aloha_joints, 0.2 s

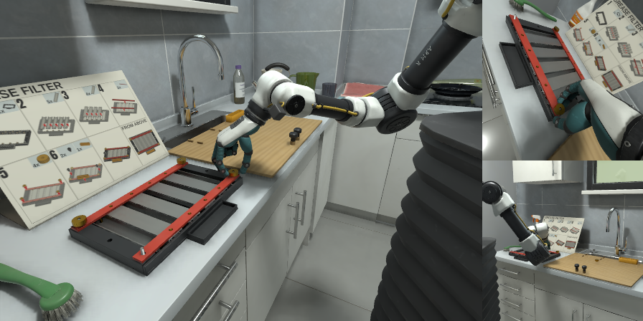R joints -4 35 116 25 -70 16, 429 -361 45, 0 -1 -100, 100 -1 0, 28, tips 15 25 125, 24 68 125, 6 68 125, -10 39 64, -22 39 58. Torso joints 356. Base. Camera 489 249 359, -12 -90 -43, -99 14 -2
[-0.074, 0.607, 2.028, 0.440, -1.225, 0.280, 0.29, 0.015, 0.025, 0.125, 0.024, 0.068, 0.125, 0.006, 0.068, 0.125, -0.010, 0.039, 0.064, -0.022, 0.039, 0.058, 0.356, 0.000, 0.000, 0.000]

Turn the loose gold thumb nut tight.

[-0.063, 0.802, 1.963, 0.914, -1.113, -0.174, 0.29, 0.015, 0.025, 0.125, 0.024, 0.068, 0.125, 0.006, 0.068, 0.125, -0.010, 0.039, 0.065, -0.021, 0.040, 0.059, 0.356, 0.000, 0.000, 0.000]
